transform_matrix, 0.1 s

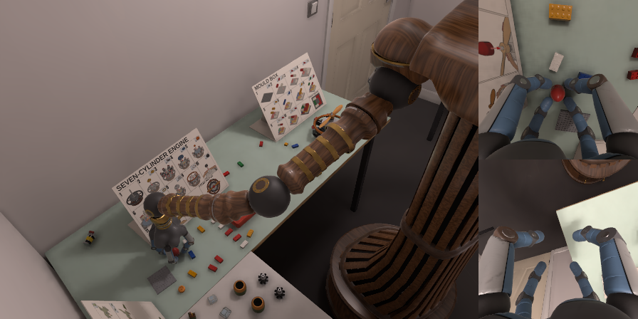R 529 -358 929, 0 -1 -100, 77 64 -1, 83, tips 0 -51 178, 52 0 179, 0 51 178, -52 0 179. L 372 905 819, 0 0 -100, -45 -90 0, 42, tips 0 31 179, 30 0 179, 0 -31 179, -30 0 179. Base. Camera -408 981 1965, 64 -32 -70, -52 -85 -9
right matrix: -0.636 0.772 -0.001 0.529 0.772 0.636 -0.006 -0.358 -0.004 -0.005 -1.000 0.929; gripper: 0.083; thumb: 0.000 -0.051 0.178; index: 0.052 0.000 0.179; middle: 0.000 0.051 0.178; ring: -0.052 0.000 0.179
left matrix: 0.895 -0.445 0.000 0.372 -0.445 -0.895 -0.002 0.905 0.001 0.002 -1.000 0.819; gripper: 0.042; thumb: 0.000 0.031 0.179; index: 0.030 0.000 0.179; middle: 0.000 -0.031 0.179; ring: -0.030 0.000 0.179
base: 0.000 0.000 0.000

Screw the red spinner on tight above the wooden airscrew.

right matrix: -0.636 0.772 -0.001 0.529 0.772 0.636 -0.005 -0.358 -0.003 -0.004 -1.000 0.929; middle: 0.000 0.050 0.178
left gripper: 0.039; thumb: 0.000 0.028 0.179; index: 0.027 0.000 0.179; middle: 0.000 -0.029 0.179; ring: -0.027 0.000 0.179
